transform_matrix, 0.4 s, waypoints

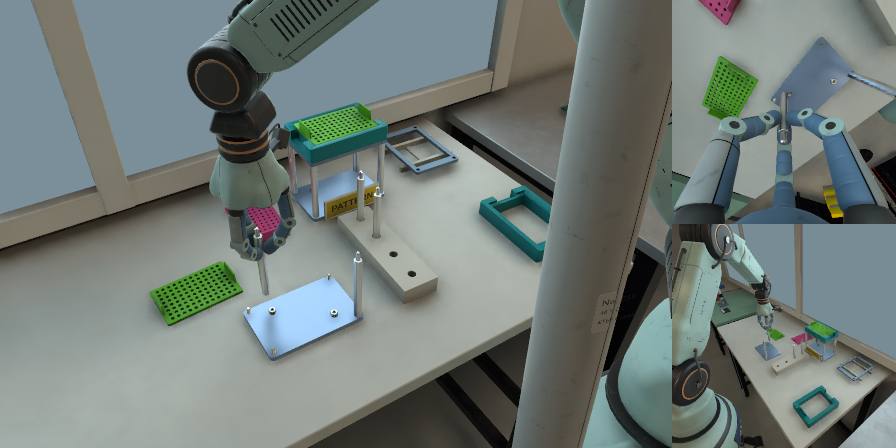R 293 399 126, 0 -1 -100, -91 -41 0, 6, tips 0 -12 146, 10 5 146, -9 5 146. Base. Camera -291 432 634, 75 -18 -64, -25 -97 -2
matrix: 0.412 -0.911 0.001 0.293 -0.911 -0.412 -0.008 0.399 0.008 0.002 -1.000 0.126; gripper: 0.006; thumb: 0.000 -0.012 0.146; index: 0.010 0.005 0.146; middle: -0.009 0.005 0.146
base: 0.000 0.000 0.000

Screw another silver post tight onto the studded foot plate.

matrix: 0.764 -0.645 0.007 0.288 -0.645 -0.764 -0.005 0.426 0.008 0.000 -1.000 0.124; gripper: 0.000; thumb: 0.000 0.000 0.141; index: -0.004 -0.003 0.138; middle: 0.005 -0.003 0.138
